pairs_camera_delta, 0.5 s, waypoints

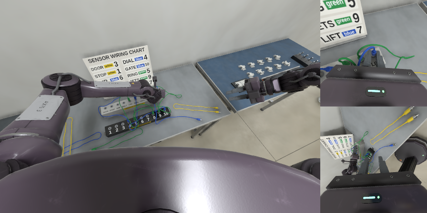R 366 -56 557, -65 17 74, 54 79 29, 28. L -19 -110 759, 6 -27 96, 100 7 -4, 13. Base. Head 0 60. Camera 707, 0 -49 -87

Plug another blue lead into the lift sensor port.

R: position x=+0 y=+0 z=+0 | L: position x=+0 y=+12 z=+13 rotation rx=-0.3 ry=+0.0 rz=+0.0 grip=-12 | base forward=+0 left=+0 turn_left=+0.0 | head pan=-0.1 tilt=+0.0
